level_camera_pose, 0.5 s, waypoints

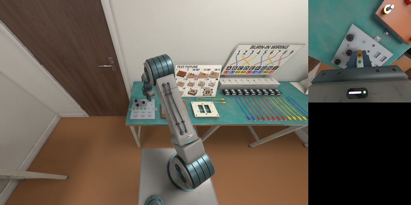R -48 679 592, 0 100 0, 64 0 -77, 17. Base. Camera 1572, 0 78 63, 100 0 0
R488670398500600500564500423017 B500500500

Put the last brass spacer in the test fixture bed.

R532661380500600500593500463009
